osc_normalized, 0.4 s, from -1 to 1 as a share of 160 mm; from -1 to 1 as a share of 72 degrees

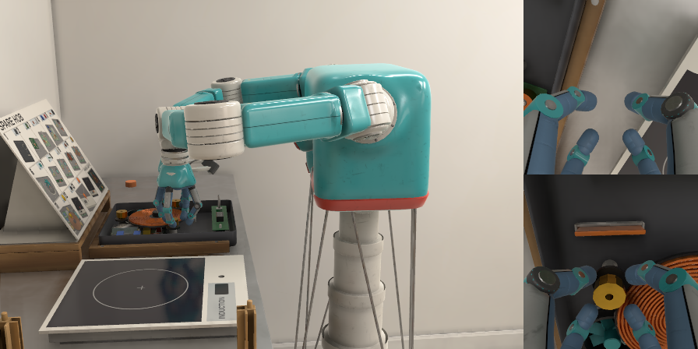R 478 -88 864, 0 0 -100, 64 77 0, 38, tips 0 -26 123, 26 0 123, 0 26 123, -26 0 124. L 425 180 901, -1 0 -100, -96 28 0, 36, tips 0 25 123, 25 0 123, 0 -25 123, -24 0 123. Base. Camera 214 1383 1296, 2 -97 -24, -100 -2 0

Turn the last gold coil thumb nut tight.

[-0.001, 0.000, 0.002, 0.000, 0.001, -0.023, 0.58, 0.000, 0.043, 0.001, -0.046, 0.000, 0.000, 0.000, -0.038, 0.001, 0.047, 0.000, -0.002, 0.000, 0.000, 0.000, 0.000, 0.000, 0.000, 0.42, 0.000, 0.000, 0.000, 0.000, 0.000, 0.000, 0.000, 0.000, 0.000, 0.000, 0.000, 0.000, 0.000, 0.000, 0.000]
